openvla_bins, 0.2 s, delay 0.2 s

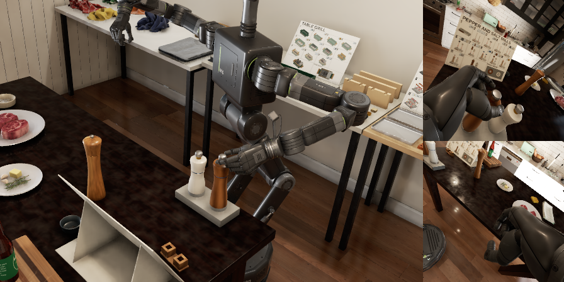R -381 -430 2104, 17 89 42, -41 45 -79, 15, tips 17 26 107, 18 68 107, 6 44 74, -10 40 66, -21 39 60. L 39 52 1499, -82 9 56, 48 -43 76, 28, tips 15 -17 125, 15 -76 126, 6 -43 74, -10 -40 66, -21 -39 59. Base. Camera 1056, 7 -85 -52

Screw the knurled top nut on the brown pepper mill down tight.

128 128 128 128 128 128 41 128 128 128 128 128 128 128 128 128 128 128 128 128 128 128 128 128 128 128 128 128 43 128 126 128 128 131 128 128 128 128 128 128 128 128 128 128 128 128 128
